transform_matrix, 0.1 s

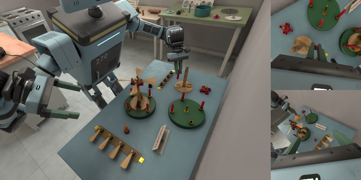R 380 -383 380, 51 62 -59, 77 -64 -1, 110. L 501 184 159, 30 -28 -91, -68 -73 1, 11. Base. Camera 740 -487 700, -48 53 -70, 80 59 -10
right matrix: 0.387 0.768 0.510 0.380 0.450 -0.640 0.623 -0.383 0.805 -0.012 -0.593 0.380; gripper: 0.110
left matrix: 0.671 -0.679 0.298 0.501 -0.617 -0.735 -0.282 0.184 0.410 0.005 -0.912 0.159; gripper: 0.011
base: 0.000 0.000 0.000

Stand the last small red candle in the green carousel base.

right matrix: 0.386 0.769 0.510 0.380 0.449 -0.639 0.624 -0.383 0.806 -0.012 -0.592 0.380
left matrix: 0.681 -0.663 0.312 0.533 -0.601 -0.749 -0.279 0.145 0.419 0.002 -0.908 0.177; gripper: 0.000
